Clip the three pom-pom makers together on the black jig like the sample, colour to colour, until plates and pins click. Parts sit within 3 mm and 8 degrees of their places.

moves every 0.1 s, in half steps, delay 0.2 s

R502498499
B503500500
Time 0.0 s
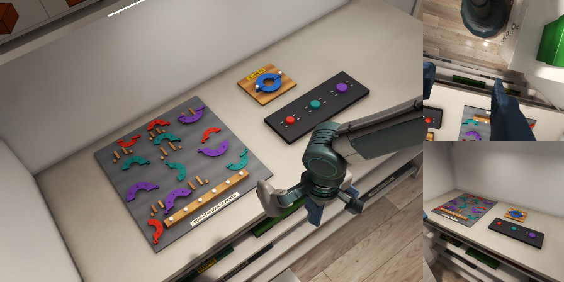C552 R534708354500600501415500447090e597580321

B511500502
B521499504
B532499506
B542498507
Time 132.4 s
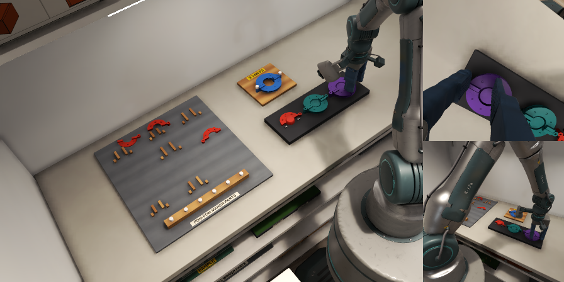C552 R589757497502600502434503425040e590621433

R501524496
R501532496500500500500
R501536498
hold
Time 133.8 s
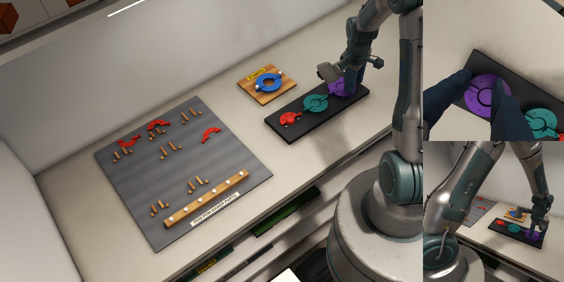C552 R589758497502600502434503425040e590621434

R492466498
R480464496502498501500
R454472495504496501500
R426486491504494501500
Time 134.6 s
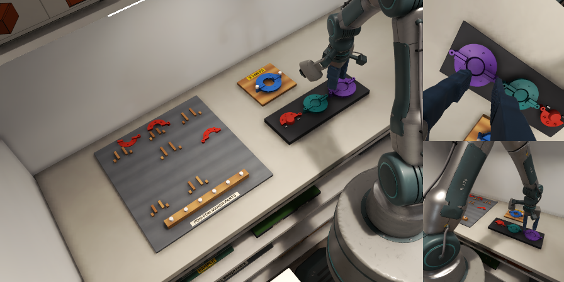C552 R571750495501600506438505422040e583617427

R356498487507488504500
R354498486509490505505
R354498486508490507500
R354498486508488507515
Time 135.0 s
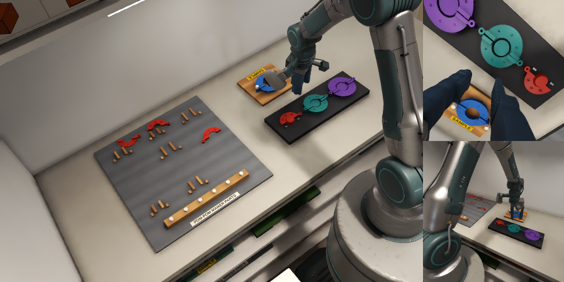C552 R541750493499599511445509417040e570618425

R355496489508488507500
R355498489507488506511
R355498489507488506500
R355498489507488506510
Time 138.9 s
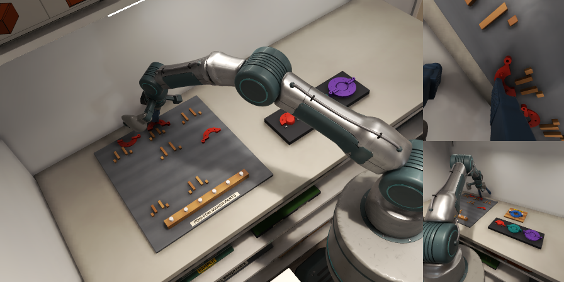C552 R420760483476594526475520405083e511663421

R504496495504506499500
R506496493
R509498492
R510498495
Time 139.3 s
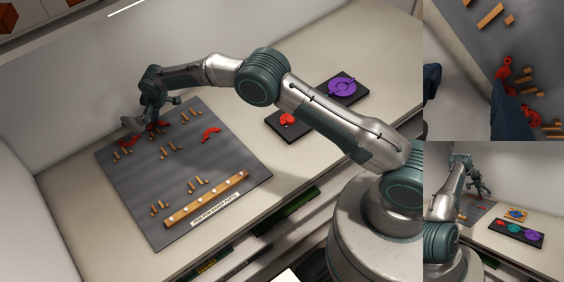C552 R420760483477593529472522406083e511662420

R513498498
R516498501
R520498504
R522498504
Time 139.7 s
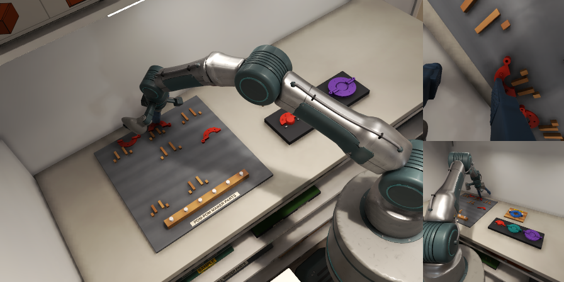C552 R422760482477593529472522407083e512660420

R526498503
R528498504
R529498502
R528496498
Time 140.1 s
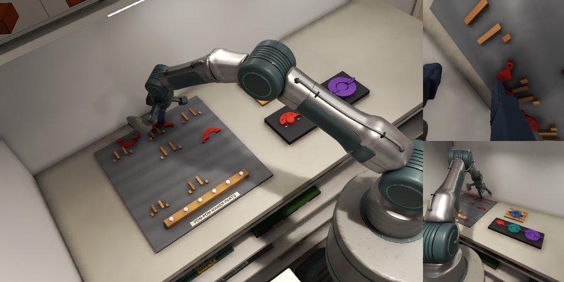C552 R426760483477593529472522406083e514657420

R525496493
R521494492
R520498489
R515496490
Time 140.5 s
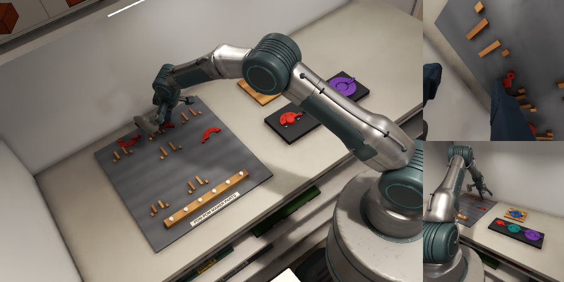C552 R431760482477593529472522406083e516653420

R510496493
hold
hold
hold
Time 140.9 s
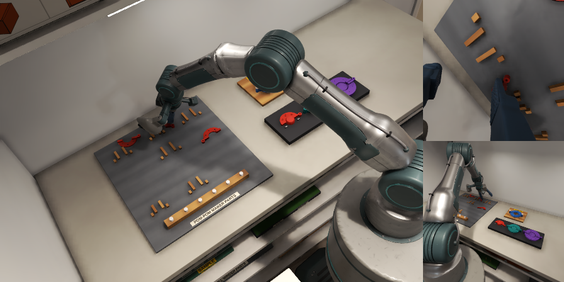C552 R433760481477593529472522407083e518650419

hold
hold
R504498499
R506496502
R506496502
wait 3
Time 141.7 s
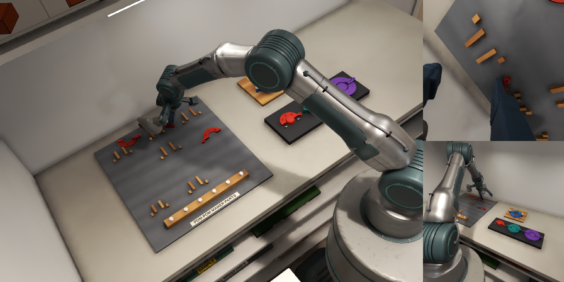C552 R434760481477593529472522406083e518650419

R502494501
R504490501
R504484501
R504478501500500500460
R502476501500500500460
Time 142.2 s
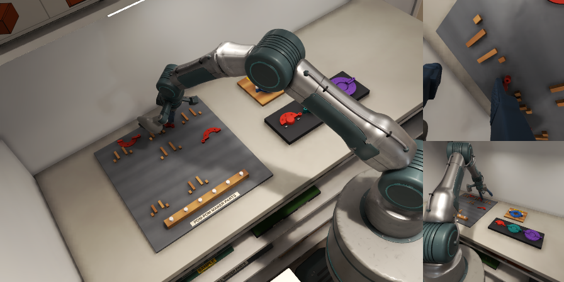C552 R434759481477593529472522406083e518650419

R502480499498498499460
R503488497497490497500
R503494497494478492460
R506498495491460483473
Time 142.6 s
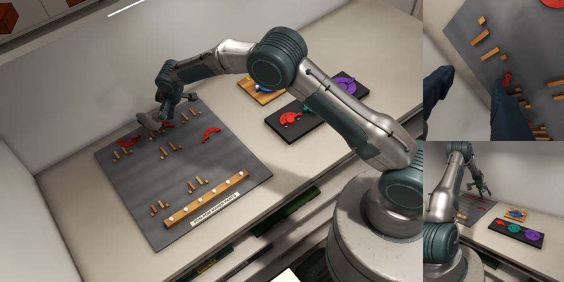C552 R434755481477593528474522406054e519648419

R506498493489444474500
R507498492491434468500
R509498490492428464500
R510498493497426462500
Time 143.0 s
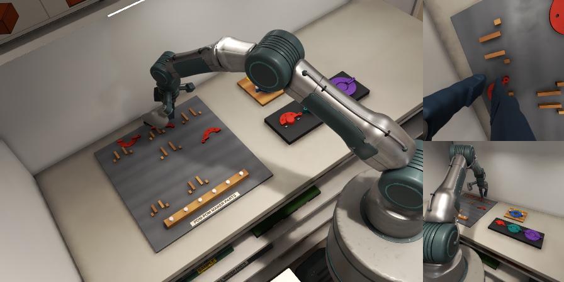C552 R435755480485598516508517402015e518652422

R510498495503426461500
R509498496509428463500
R511496499515428465500
R510496501520426468500
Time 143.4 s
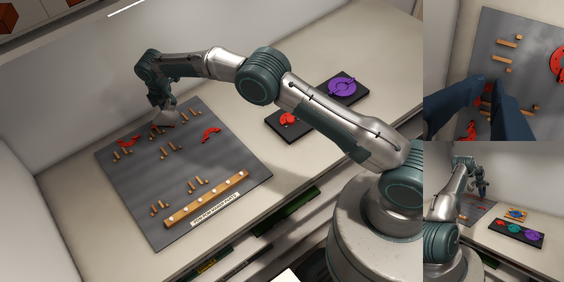C552 R436755479506599512560507420015e512664423

R508496500524426469500
R508494502529428473500
R505494504532428476500
R503492505534428483500
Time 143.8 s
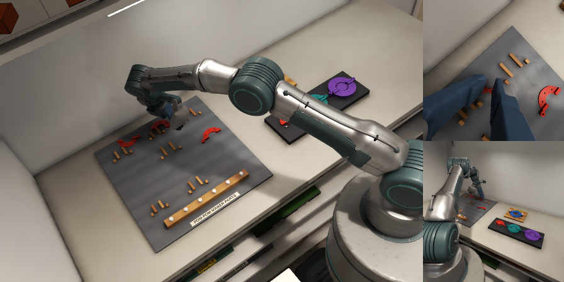C552 R437755479517593533593497462015e507667417

R501492502537428488500
R499492502538428492500
R498492501538430497500
R498492501533440501500
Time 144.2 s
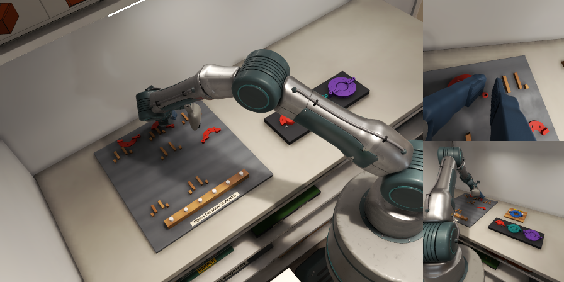C552 R437754480502579561598488512015e510655409

R497492497528448504500
R496492499526452505500
R496492499523454507500
R496492499522456509500
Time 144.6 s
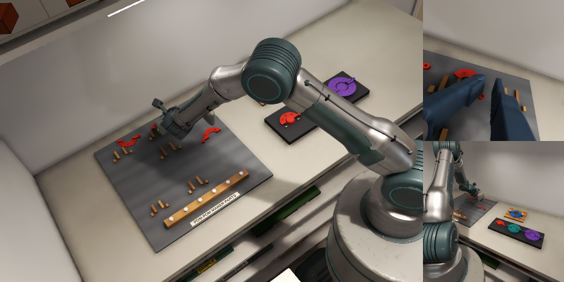C552 R436753480472564572585482549015e515645406

R497494497520460510500
R497504495512470508500
R497510495507482506500
R499512498
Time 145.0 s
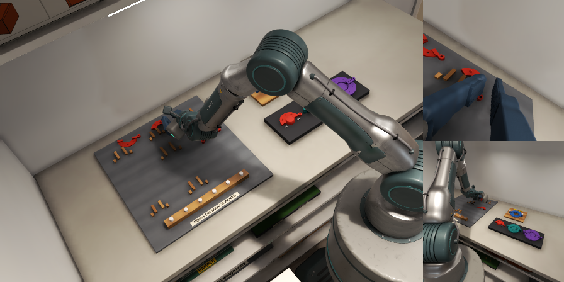C552 R435753479448551568569477569015e518643409

R502508501
R502502501
hold
hold
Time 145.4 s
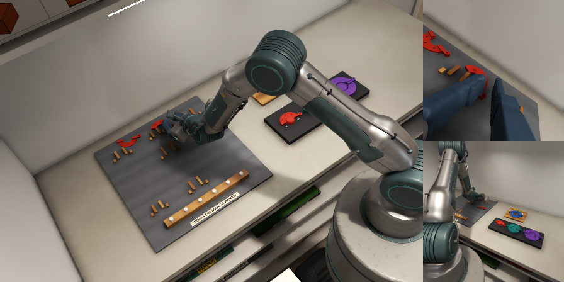C552 R434756479443549566565477572015e518645412

R498502499500490500500
R496508501500482500500
R497512503500486500500
R499510502
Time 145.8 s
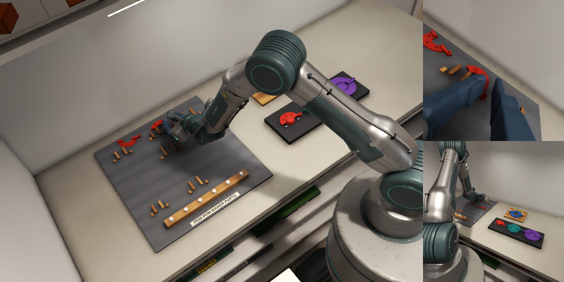C552 R434757479441549564562477575015e518645412

R500508500
R501506498
R501506498
R503506497
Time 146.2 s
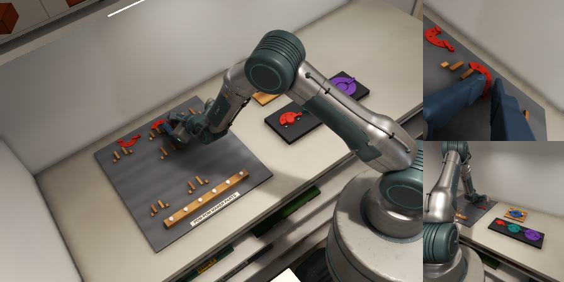C552 R433759479438549561559477578015e517647415

hold
hold
hold
R502504499501500498493
hold
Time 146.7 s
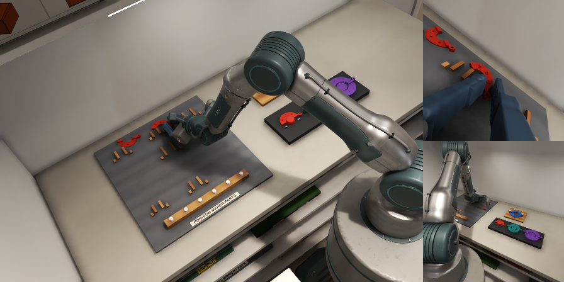C552 R433760479438548561559478578015e517648415

hold
hold
R504502499
R504502499500500500497
hold
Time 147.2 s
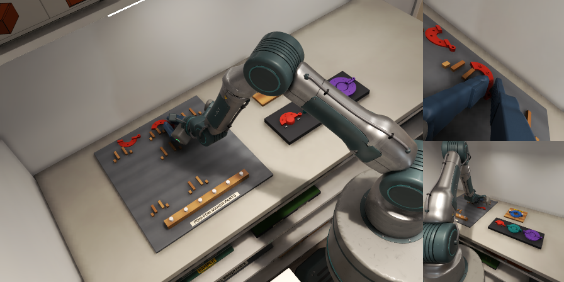C552 R432760479438549562559477577010e517648415

hold
R504490499
R502476499
R502462499
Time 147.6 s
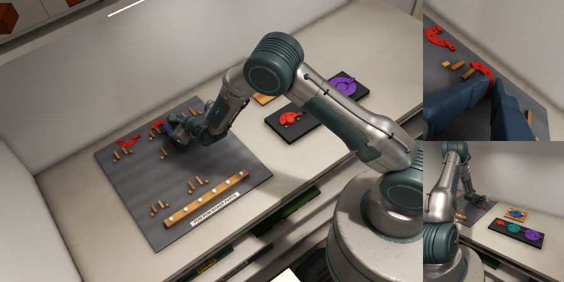C552 R432760479438548562559477577010e517648415

R505462497500504500500
R515472492500518500500
R528486481500532500500
R544494469500550500500
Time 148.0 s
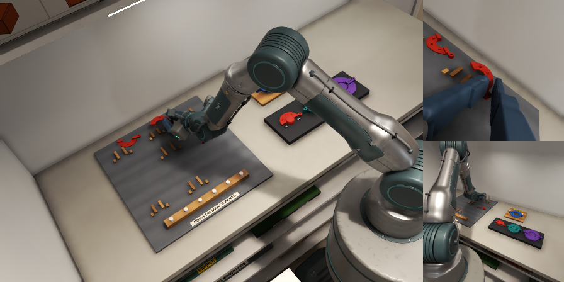C552 R433754479440549563561477576010e519644413

R559498463500564500500
R567498455502574499500
R575500449501582498500
R581500443501588498500
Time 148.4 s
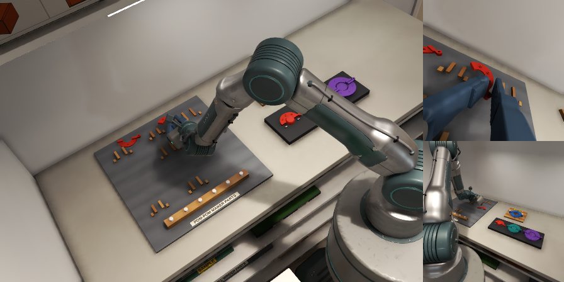C552 R442753473467549581585478548010e515643403

R583500439500590500500
R584500435500592500500
R585498431499594498500
R583498429499594498500
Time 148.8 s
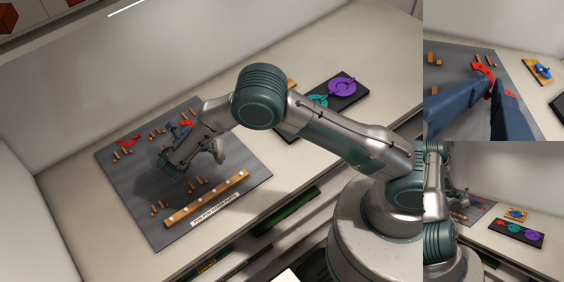C552 R458753461519548585597478490010e508649393

R580498427501592498500
R575498430501588498500
R567498434499582498500
R553500449499564498500
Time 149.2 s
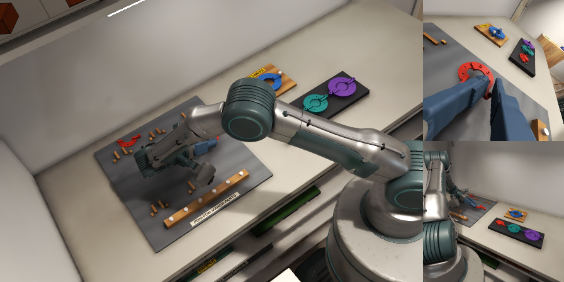C552 R475753447567549556571477433010e502659393

R535508466501542498500
R518512480500524500500
R510514493500510500500
R504514499
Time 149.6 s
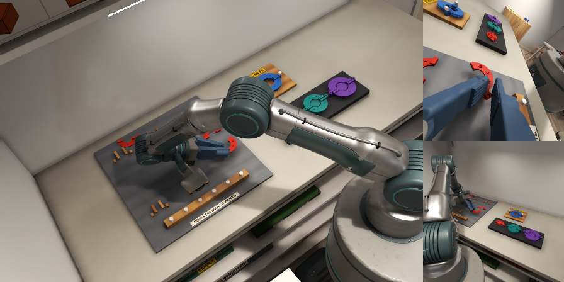C552 R484755438584548525540477411010e501664400

R502516499
R502514499
R504510501
R504508501
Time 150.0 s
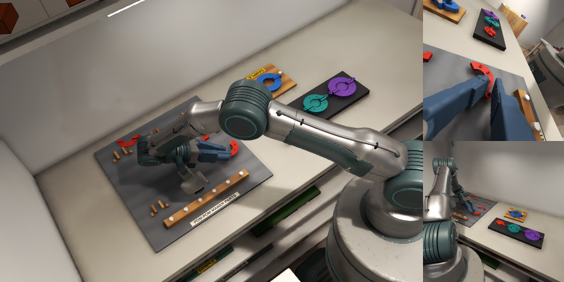C552 R484758437585548523538477410010e501667401

R502506501
R502504499
hold
hold
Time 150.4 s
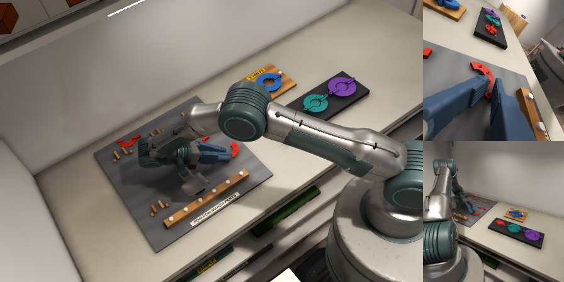C552 R484760437585548523537477410010e500669401

R502502499500500500506
hold
hold
hold
hold
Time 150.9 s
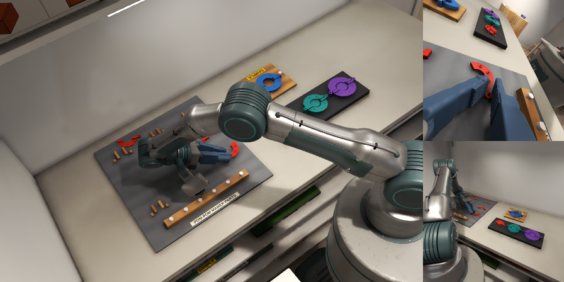C552 R484760437585548523537478410010e500669401

R502502501
hold
hold
R501498502
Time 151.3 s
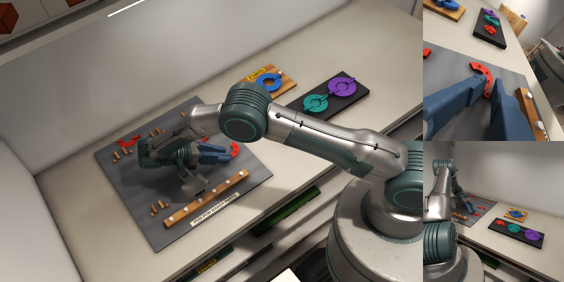C552 R484760437585548523537478410014e500669401

R502486501
R504472501498498501500
R506458500496492505500
R507462504495482511500
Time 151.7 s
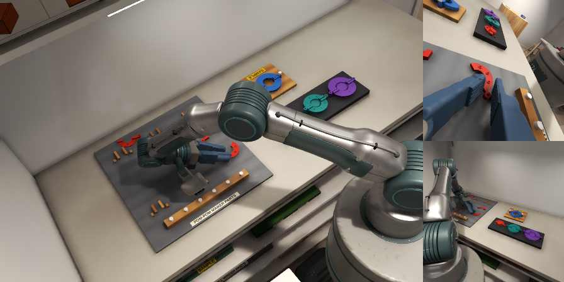C552 R484759437585548523537477410016e500668401

R506474508491470518500
R507490510483456524500
R509498511477446529500
R509500511473442529505
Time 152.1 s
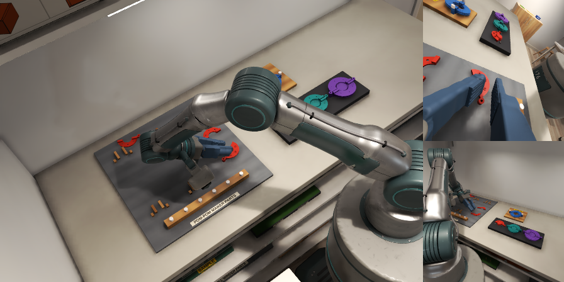C552 R485753439575557533554476419016e505656398

R507500510469442526500
R507502510467442521519
R508502509465442519500
R508500507463442514520
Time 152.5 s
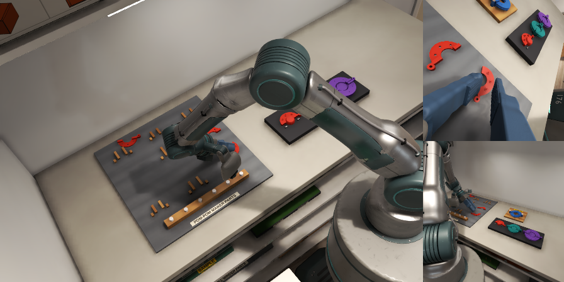C552 R486753441545577545586476454026e518636394

R509500505462442510500
R509500505461442505510
R511500505460442501500
R513498504461442497500
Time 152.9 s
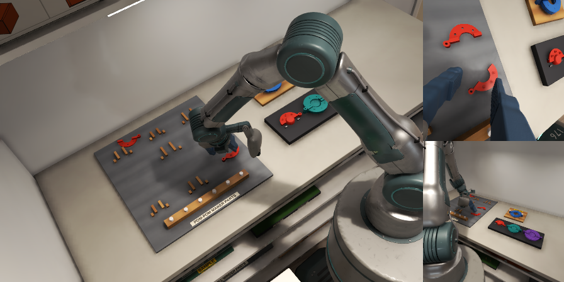C552 R488754442521591536597477501059e531624396

R513498504463444491500
R512498501470454489500
R508500500479466492500
R508500500489480495500
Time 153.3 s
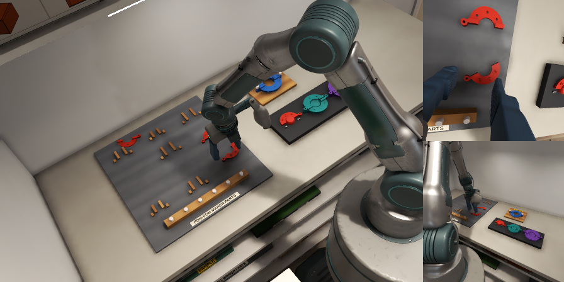C552 R490754443514598517587480545062e538621401

R506500500
R504502499498498499500
R502506499
R502504501
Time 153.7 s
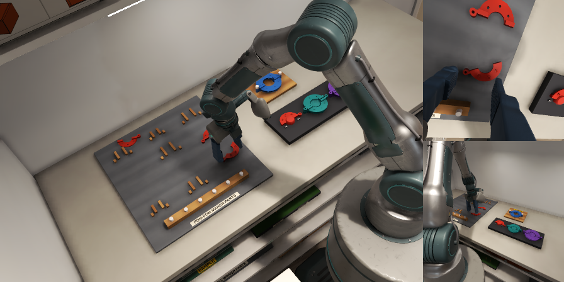C552 R491755443516598511580481557062e538622404

hold
hold
hold
R504508499
R505518497
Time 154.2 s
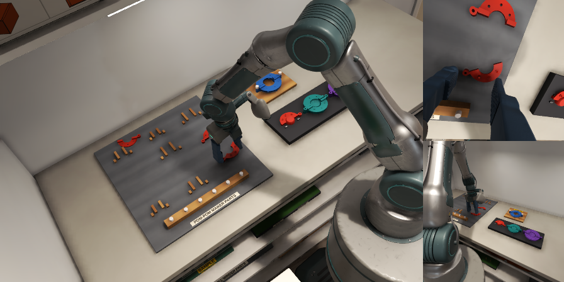C552 R491756443516598511580481557062e537623404

R504522499
R502518499
R502514499
R502508499
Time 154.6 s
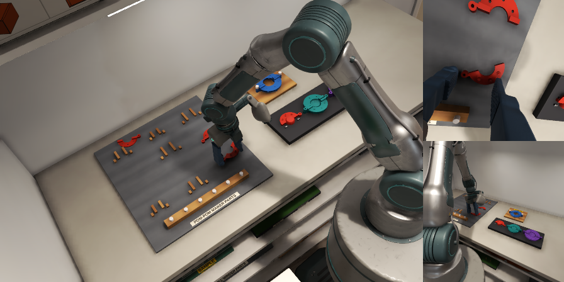C552 R491760443516598511580481557062e536624405

R501504498
R501502498
hold
hold
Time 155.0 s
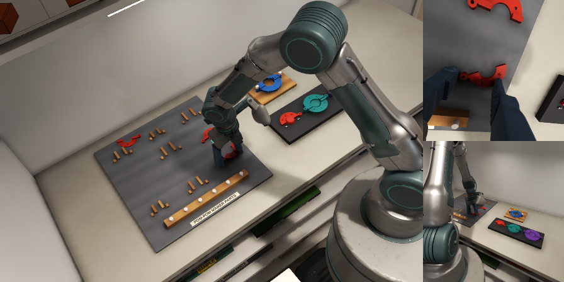C552 R491762443516598511580481557062e534625406

R502500501500500500491
hold
hold
hold
hold
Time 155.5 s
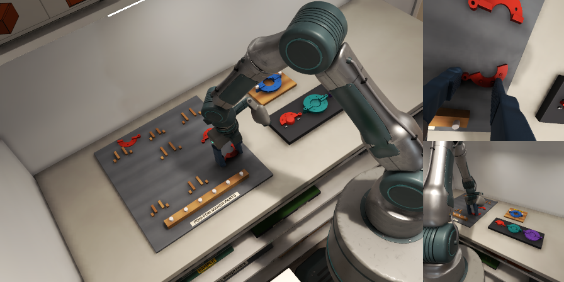C552 R491762443516598511580481557055e534626406

R504502499500500500496
hold
hold
R504490499
R504478499
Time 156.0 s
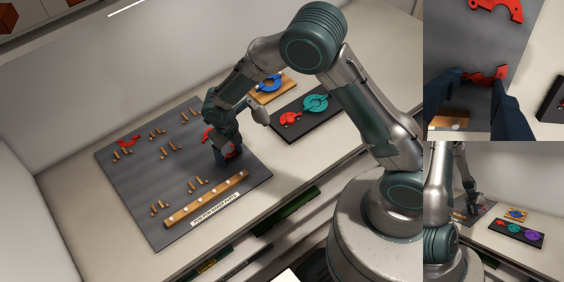C552 R491762443516598512580480557055e534626406

R510462503500502500500
R521454506500506500500
R547458516500514500500
R576468526500524500500
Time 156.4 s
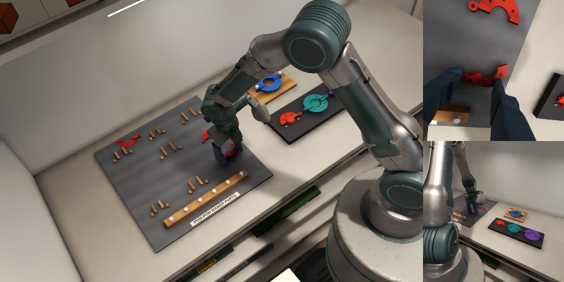C552 R491758443516598511580480557055e537624405

R603482539500532500500
R621492544500538500500
R628498546501540498500
R626498545501540498500
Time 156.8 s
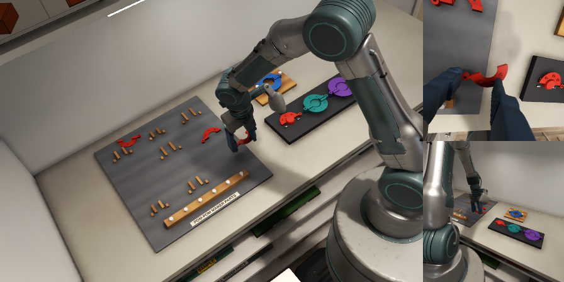C552 R506752449517598509588481543055e547618406

R617498543501536498500
R602498536501532498500
R572504525501522496500
R542510514501512496500
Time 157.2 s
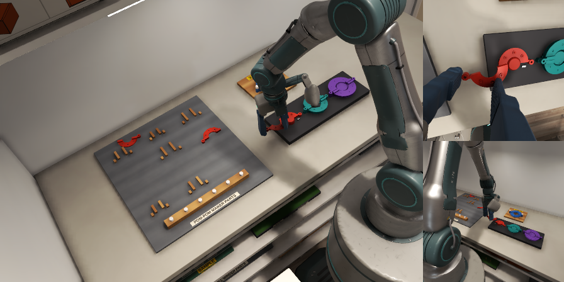C552 R531752458518598503597482517055e559614411

R517514505
R506512502502502501500
hold
R501500498
